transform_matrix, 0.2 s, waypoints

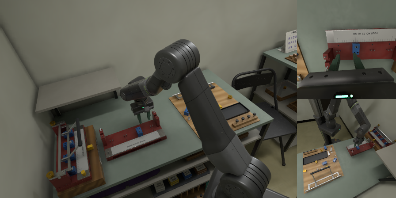R 577 -169 123, 0 0 -100, 54 84 0, 40. Base. Camera 107 386 851, 47 -62 -63, -84 -54 -10
matrix: -0.840 0.543 -0.003 0.577 0.543 0.840 0.002 -0.169 0.004 -0.001 -1.000 0.123; gripper: 0.040
base: 0.000 0.000 0.000

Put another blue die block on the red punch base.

matrix: -0.931 0.364 -0.004 0.545 0.364 0.931 0.001 -0.223 0.004 0.000 -1.000 0.137
